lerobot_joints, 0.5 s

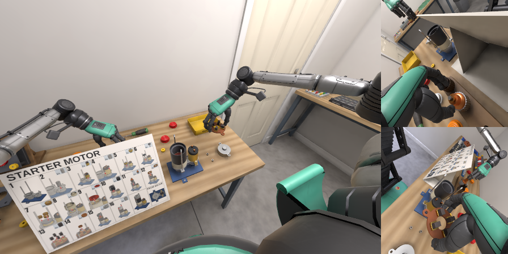R joints 112 72 -120 94 132 -70 -80, 424 -308 232, 0 -1 -100, 0 100 -1, 67, tips 15 6 124, 24 88 125, 6 87 125, -10 43 56, -22 42 51. L joints 74 22 -73 42 108 -86 -93, 558 141 149, -1 1 -100, 30 95 1, 41, tips 15 -18 124, 24 -75 125, 7 -74 125, -10 -40 66, -22 -39 59. Torso joints 394. Base. Camera 84 -34 600, 69 -30 -67, -39 -92 1
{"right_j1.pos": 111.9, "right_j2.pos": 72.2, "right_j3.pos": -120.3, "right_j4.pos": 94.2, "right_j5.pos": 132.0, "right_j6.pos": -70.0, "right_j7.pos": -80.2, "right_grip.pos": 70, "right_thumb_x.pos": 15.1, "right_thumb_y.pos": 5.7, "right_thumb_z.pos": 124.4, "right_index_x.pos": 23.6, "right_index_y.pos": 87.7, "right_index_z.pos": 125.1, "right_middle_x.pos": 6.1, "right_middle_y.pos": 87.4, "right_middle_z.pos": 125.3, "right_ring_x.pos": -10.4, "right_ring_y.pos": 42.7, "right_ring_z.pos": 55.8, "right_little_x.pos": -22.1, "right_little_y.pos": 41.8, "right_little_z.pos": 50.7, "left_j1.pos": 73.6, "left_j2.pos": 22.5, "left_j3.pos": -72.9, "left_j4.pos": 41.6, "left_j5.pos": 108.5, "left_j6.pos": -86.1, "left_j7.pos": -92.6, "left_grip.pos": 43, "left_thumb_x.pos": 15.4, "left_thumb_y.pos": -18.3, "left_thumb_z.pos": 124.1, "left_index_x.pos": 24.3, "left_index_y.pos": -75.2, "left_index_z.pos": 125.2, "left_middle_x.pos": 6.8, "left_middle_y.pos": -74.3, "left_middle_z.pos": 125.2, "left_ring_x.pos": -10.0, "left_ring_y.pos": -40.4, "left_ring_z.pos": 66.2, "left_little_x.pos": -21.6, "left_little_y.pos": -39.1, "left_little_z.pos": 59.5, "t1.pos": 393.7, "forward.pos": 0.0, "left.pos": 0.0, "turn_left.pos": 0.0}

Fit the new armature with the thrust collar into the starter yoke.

{"right_j1.pos": 112.0, "right_j2.pos": 72.2, "right_j3.pos": -120.3, "right_j4.pos": 94.3, "right_j5.pos": 132.0, "right_j6.pos": -70.1, "right_j7.pos": -80.2, "right_grip.pos": 54, "right_thumb_x.pos": 14.9, "right_thumb_y.pos": 15.6, "right_thumb_z.pos": 124.4, "right_index_x.pos": 22.9, "right_index_y.pos": 82.6, "right_index_z.pos": 125.3, "right_middle_x.pos": 6.2, "right_middle_y.pos": 83.4, "right_middle_z.pos": 125.0, "right_ring_x.pos": -10.6, "right_ring_y.pos": 43.0, "right_ring_z.pos": 55.8, "right_little_x.pos": -21.6, "right_little_y.pos": 41.8, "right_little_z.pos": 50.5, "left_j1.pos": 72.1, "left_j2.pos": 21.0, "left_j3.pos": -72.8, "left_j4.pos": 38.7, "left_j5.pos": 107.8, "left_j6.pos": -85.2, "left_j7.pos": -94.9, "left_grip.pos": 43, "left_thumb_x.pos": 14.9, "left_thumb_y.pos": -17.9, "left_thumb_z.pos": 124.4, "left_index_x.pos": 24.3, "left_index_y.pos": -75.5, "left_index_z.pos": 125.4, "left_middle_x.pos": 6.7, "left_middle_y.pos": -74.3, "left_middle_z.pos": 125.1, "left_ring_x.pos": -10.0, "left_ring_y.pos": -40.1, "left_ring_z.pos": 65.4, "left_little_x.pos": -20.7, "left_little_y.pos": -39.2, "left_little_z.pos": 59.6, "t1.pos": 393.7, "forward.pos": -0.1, "left.pos": -0.1, "turn_left.pos": 0.0}
